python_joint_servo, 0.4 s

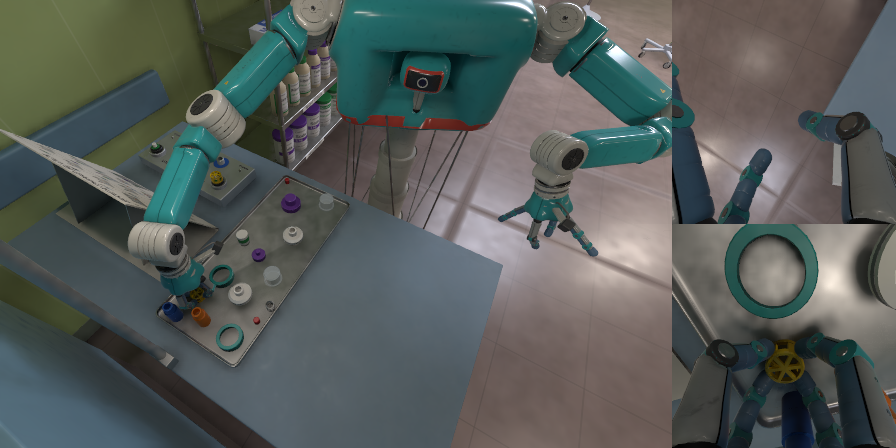R joints 49 48 -38 41 65 -80 -3, 546 -510 875, 1 1 -100, 100 -2 1, 27, tips 0 -20 124, 21 0 123, 0 20 124, -20 0 123. L joints 57 56 -62 123 -125 103 24, 420 272 993, 27 28 -92, 66 -75 -4, 36, tips 0 25 124, 96 0 108, 0 -24 123, -96 0 108. Torso joints 537. Base. Camera 842 -197 1578, -59 0 -81, -4 100 3
right.servo_j([0.861, 0.829, -0.668, 0.722, 1.142, -1.403, -0.060])
right.gripper.move(0.027)
right.move_thumb(0.000, -0.020, 0.124)
right.move_index(0.021, 0.000, 0.123)
right.move_middle(0.000, 0.020, 0.124)
right.move_ring(-0.020, 0.000, 0.123)
left.servo_j([0.995, 0.972, -1.081, 2.147, -2.177, 1.803, 0.422])
left.gripper.move(0.036)
left.move_thumb(0.000, 0.025, 0.124)
left.move_index(0.096, 0.000, 0.108)
left.move_middle(0.000, -0.024, 0.123)
left.move_ring(-0.096, 0.000, 0.108)
torso.move(0.537)
base.move(0.000, 0.000, 0.000)

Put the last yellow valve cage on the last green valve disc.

right.servo_j([0.835, 0.916, -0.637, 0.911, 1.160, -1.499, 0.038])
right.gripper.move(0.011)
right.move_thumb(0.000, -0.008, 0.119)
right.move_index(0.007, 0.000, 0.117)
right.move_middle(0.000, 0.004, 0.117)
right.move_ring(-0.006, 0.000, 0.117)
left.servo_j([0.995, 0.972, -1.081, 2.148, -2.177, 1.804, 0.422])
left.move_index(0.096, 0.000, 0.109)
left.move_middle(0.000, -0.025, 0.123)
